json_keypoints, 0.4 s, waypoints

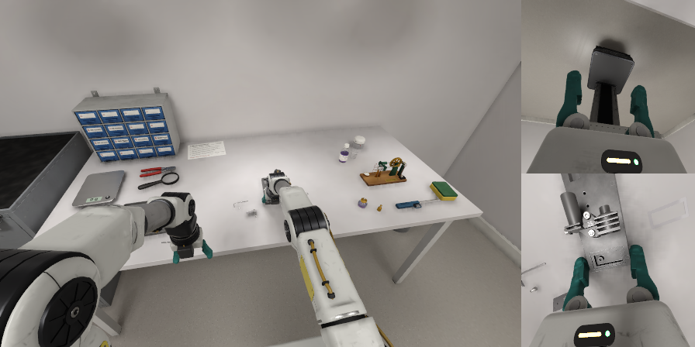R 707 -182 768, 42 -3 -91, -6 -100 0, 58. L 387 110 927, 0 0 -100, 0 -100 0, 72. Camera 28 -15 1493, 76 -13 -64, -17 -99 0
{"right": {"points": [656.3, -178.5, 877.2, 709.0, -142.5, 768.3, 704.2, -220.6, 768.3]}, "left": {"points": [387.6, 109.7, 1047.4, 387.4, 63.8, 927.4, 387.4, 155.8, 927.4]}}

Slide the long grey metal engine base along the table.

{"right": {"points": [565.9, -173.7, 877.4, 618.5, -141.8, 768.6, 614.3, -211.6, 768.5]}, "left": {"points": [387.5, 109.9, 1047.4, 387.4, 63.9, 927.3, 387.4, 155.9, 927.4]}}
